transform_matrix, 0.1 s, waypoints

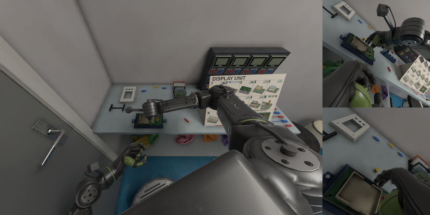R 474 -141 45, 0 3 -100, 91 -42 -1, 74, tips 15 2 125, 23 92 126, 7 92 125, -10 42 56, -22 42 51. L 258 -45 116, -27 -94 -19, -94 22 25, 10, tips 17 -29 106, 18 -65 108, 6 -43 74, -10 -40 66, -21 -39 60. Base. Head -25 49. Camera 91 -33 597, 59 -27 -76, -42 -91 0
right matrix: 0.424 0.906 -0.002 0.474 0.905 -0.424 0.026 -0.141 0.023 -0.013 -1.000 0.045; gripper: 0.074; thumb: 0.015 0.002 0.125; index: 0.023 0.092 0.126; middle: 0.007 0.092 0.125; ring: -0.010 0.042 0.056; little: -0.022 0.042 0.051
left matrix: 0.191 -0.944 -0.271 0.258 -0.244 0.222 -0.944 -0.045 0.951 0.246 -0.188 0.116; gripper: 0.010; thumb: 0.017 -0.029 0.106; index: 0.018 -0.065 0.108; middle: 0.006 -0.043 0.074; ring: -0.010 -0.040 0.066; little: -0.021 -0.039 0.060
base: 0.000 0.000 0.000
head: -0.436 0.864

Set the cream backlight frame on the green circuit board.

right matrix: 0.424 0.905 0.006 0.474 0.905 -0.424 0.032 -0.142 0.032 -0.008 -0.999 0.065; gripper: 0.075; index: 0.023 0.092 0.125; ring: -0.010 0.040 0.058; little: -0.021 0.040 0.053
left matrix: 0.189 -0.944 -0.271 0.258 -0.244 0.223 -0.944 -0.046 0.951 0.245 -0.188 0.116; thumb: 0.017 -0.029 0.107; index: 0.018 -0.064 0.108; middle: 0.006 -0.044 0.073; ring: -0.010 -0.041 0.066; little: -0.022 -0.039 0.059
base: 0.000 -0.001 0.000
head: -0.418 0.861
